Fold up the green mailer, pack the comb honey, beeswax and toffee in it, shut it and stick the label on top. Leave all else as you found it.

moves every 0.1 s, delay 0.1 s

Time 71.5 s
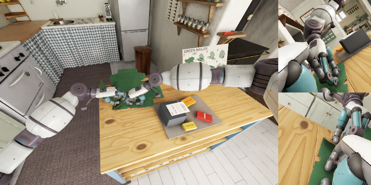C545 R493639364489599500401489500008t524539630i526581634m509554591e621552323 L470629363555583512419556482012t524464634i526419635m509445593e369606257 E487545

L464475500496500517500t501489496i502510496m500501496e473457509
R500507500 L470471503495500517500t502484494i503515493e479456516
R500488501 L487474518496501516500t501487495m500500496e496463532
R503466502 L505484533496503515500t500493498i500506499m500500496
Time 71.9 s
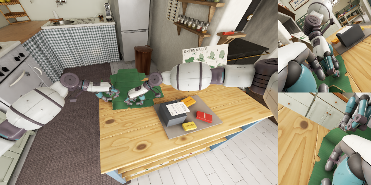C545 R493639364490599500401490500009t523538631i526581635m509554591e622551323 L457619363534594508408535480000t526452629i528431630m509446589e361590264 E487545

R512453509t501498501m500500502 L518490543497503513500t498510504i498490506m500500504
R524457515e518484489 L524496545498503512500t499511505m500500503
R536473522499499501500t500499500e520492486 L525506543498503510500t499510504m500499504
R544486528499499502500e522499483 L522516538499503509500m500499503
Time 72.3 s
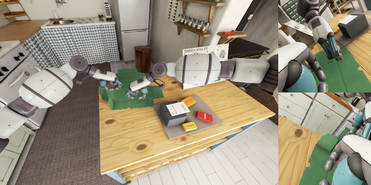C545 R500621368489599500401489499012t524535633i526581635m509554593e629545318 L463616380517598502403517484003t525458632i527424635m509446591e376582286 E487545

R548496530499499502500e519504484 L514533525499502506500
R548498531e516504486 L507542511
R547497530500499501500e513504488 L501531502
R547497529500499501500e511502490 L500512499
